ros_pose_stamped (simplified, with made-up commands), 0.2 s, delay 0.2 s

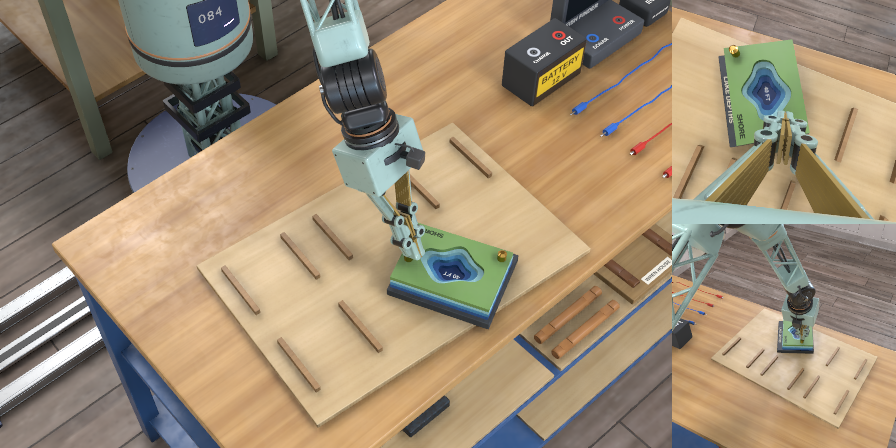R 926 -119 106, 34 6 -94, 17 -99 0, 0. Camera 1712 -823 1500, -51 36 -78, 62 78 -5
pose: {position: {x: 0.9259, y: -0.1194, z: 0.1058}, orientation: {x: -0.981, y: -0.085, z: -0.176, w: 0.013}}
gripper: {position: 0.0000}

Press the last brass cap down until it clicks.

pose: {position: {x: 0.9259, y: -0.1197, z: 0.0947}, orientation: {x: -0.981, y: -0.085, z: -0.173, w: 0.014}}
